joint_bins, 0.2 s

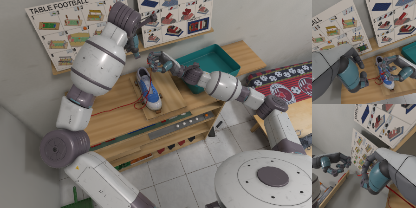R joints 97 39 -62 98 8 11 153, 815 57 1136, -17 96 22, 97 12 21, 0, tips 25 50 133, 31 63 135, 9 56 79. L joints 137 34 -67 86 77 -101 60, 816 120 1221, -14 -15 -98, -98 -14 16, 3, tips 24 -42 133, 27 -75 135, 9 -55 92. Torso joints 316. Base. Camera 176 271 1826, 51 -20 -84, -37 -93 0

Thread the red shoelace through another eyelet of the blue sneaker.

128 128 128 128 128 127 128 0 128 128 128 128 128 128 128 128 128 128 129 128 128 128 128 128 6 128 128 128 128 128 128 128 128 128 128 128 128 128
